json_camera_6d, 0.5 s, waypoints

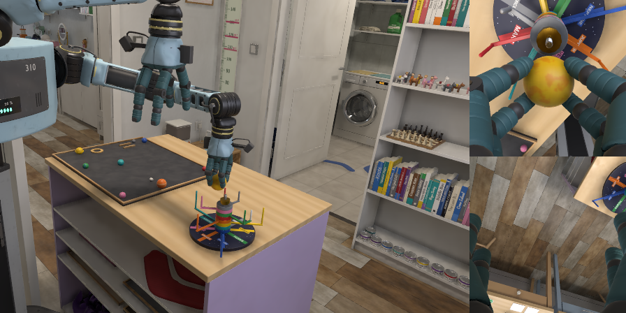R -136 -91 725, -9 93 35, 30 -31 90, 112, tips 19 -66 131, 19 66 131, -19 66 131, -19 -66 131. L -47 67 1093, -9 93 35, -23 33 -92, 24, tips 19 21 129, 19 -20 130, -19 -18 130, -19 20 130. Base. Camera 1400, 9 -93 -35
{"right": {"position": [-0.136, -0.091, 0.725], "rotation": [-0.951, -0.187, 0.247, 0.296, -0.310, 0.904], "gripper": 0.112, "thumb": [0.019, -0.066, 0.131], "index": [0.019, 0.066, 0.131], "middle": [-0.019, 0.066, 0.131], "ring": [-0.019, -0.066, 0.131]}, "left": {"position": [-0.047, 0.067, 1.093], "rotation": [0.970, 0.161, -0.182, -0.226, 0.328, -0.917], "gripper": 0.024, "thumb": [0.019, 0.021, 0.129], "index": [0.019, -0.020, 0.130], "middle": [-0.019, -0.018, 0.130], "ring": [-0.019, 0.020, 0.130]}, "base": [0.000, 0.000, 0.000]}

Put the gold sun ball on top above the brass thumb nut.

{"right": {"position": [-0.136, -0.090, 0.725], "rotation": [-0.951, -0.187, 0.247, 0.296, -0.310, 0.904], "gripper": 0.112, "thumb": [0.019, -0.066, 0.131], "index": [0.019, 0.066, 0.131], "middle": [-0.019, 0.066, 0.131], "ring": [-0.019, -0.066, 0.131]}, "left": {"position": [-0.026, 0.090, 1.095], "rotation": [0.970, 0.161, -0.182, -0.226, 0.329, -0.917], "gripper": 0.009, "thumb": [0.018, -0.001, 0.121], "index": [0.021, 0.017, 0.108], "middle": [-0.017, 0.016, 0.110], "ring": [-0.017, -0.017, 0.107]}, "base": [0.000, 0.000, 0.000]}
